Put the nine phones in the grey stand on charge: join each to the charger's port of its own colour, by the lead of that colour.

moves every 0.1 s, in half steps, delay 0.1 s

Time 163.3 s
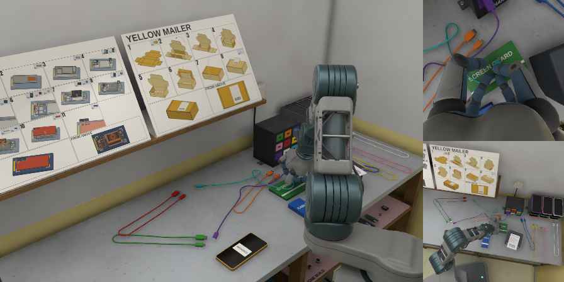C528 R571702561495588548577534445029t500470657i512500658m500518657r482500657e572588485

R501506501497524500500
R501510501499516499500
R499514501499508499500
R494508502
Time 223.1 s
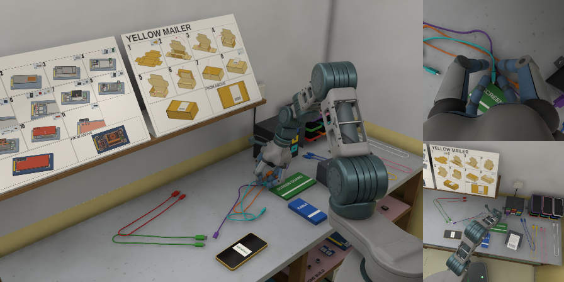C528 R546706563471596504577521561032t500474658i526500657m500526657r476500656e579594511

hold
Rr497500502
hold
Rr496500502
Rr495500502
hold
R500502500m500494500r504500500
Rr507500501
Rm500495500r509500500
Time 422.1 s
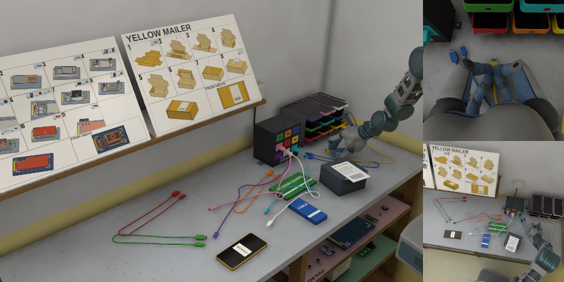C528 R622708620455572553587549507011t500484656i513500656m500513655r486500655e664598556

R494506505t500510495i485500491m500485492r514500492
Rt500514493i479500487m500479488r520500488
Rt500496503i507500503m500506503r494500503
Rm500508504r492500504
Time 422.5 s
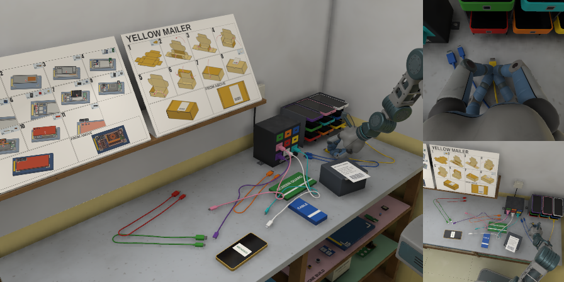C528 R622709621455572553587549507003t500489654i509500654m500511654r489500654e663599557

Rm500509504r491500504
Rt500498501m500509504r491500504
Rm500510504r490500504
Rm500510505r490500505
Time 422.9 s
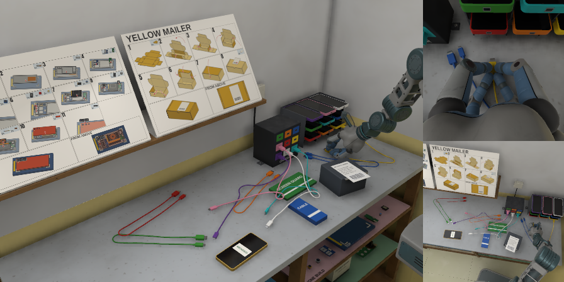C528 R621709621455572553587549507011t500483658i517500657m500513655r487500655e663598557

R501504499m500511505r489500505
Rm500511505r489500505
Rm500511504r489500504
Rm500511504r489500504
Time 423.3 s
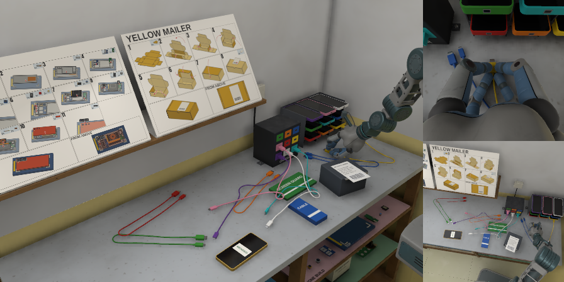C528 R621708621455571554587550507013t500483658i517500657m500515657r485500657e664598556

Rm500512504
R500508497r489500504
Rr489500504
Rm500512504r489500504
Rr489500504
R500508497r488500504
hold
R501508499
Rm500511504r489500504
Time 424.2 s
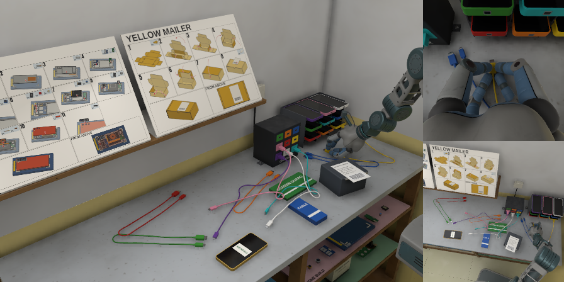C528 R621708621455571554587550507015t500483658i517500657m500517657r483500657e663598556

hold
hold
Rt500486500i509500499m500485495r515500495
hold
Ri510500500m500487495r513500495
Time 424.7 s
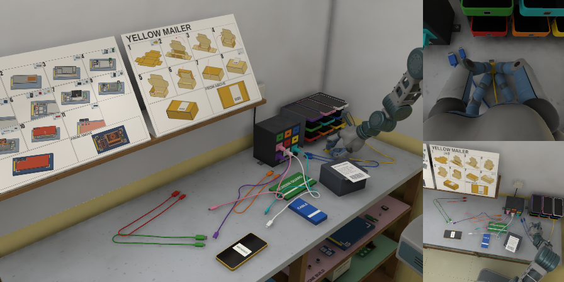C528 R621708621455571553587550507017t500481658i518500657m500517657r483500657e664598556

R500500500i508500501m500492497r508500497
Rt500499500m500491496r510500496
Rm500490496
Rm500489495r511500495
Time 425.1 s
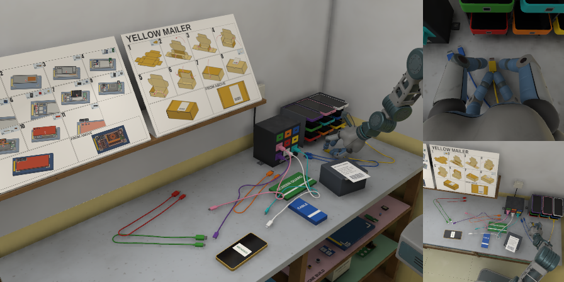C528 R622709621455572553587549507023t500469658i529500658m500511657r489500657e664598556

Rm500489495r511500495
hold
Rr512500495
Rm500489495
hold
Rm500489495
R499498501r511500495
R499492501m501489495
R499488501r512500495
R500486500m500489495
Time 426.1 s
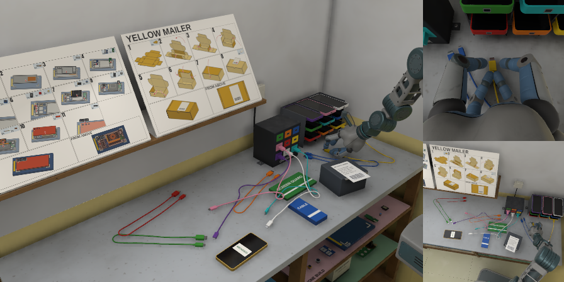C528 R621708621455572553587549507022t500469658i530500658m500511658r490500658e664598556

R500488500
R500492500m500489496r512500495
hold
R500498500
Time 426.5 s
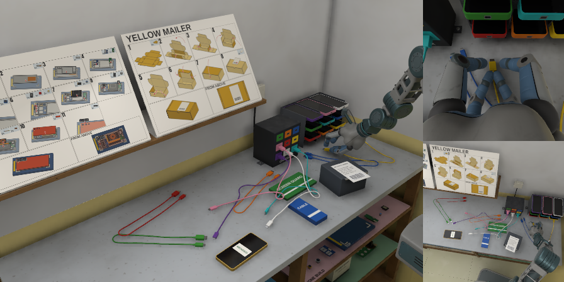C528 R621705621455572553587549507022t500469658i530500658m500511659r490500659e664596554

hold
hold
hold
R500506500
